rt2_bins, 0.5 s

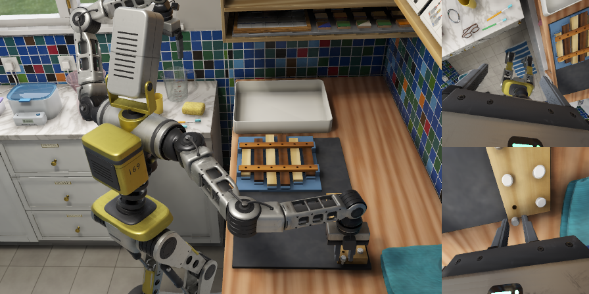R 147 -694 52, 0 0 -100, 57 -82 0, 28. L 322 111 427, 0 0 -100, 0 -100 0, 110. Base. Camera -727 -1005 1132, 61 52 -60, 62 -78 -6

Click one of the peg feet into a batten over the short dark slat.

0 128 128 128 128 128 128 255 128 128 128 128 128 128 0 128 128 128
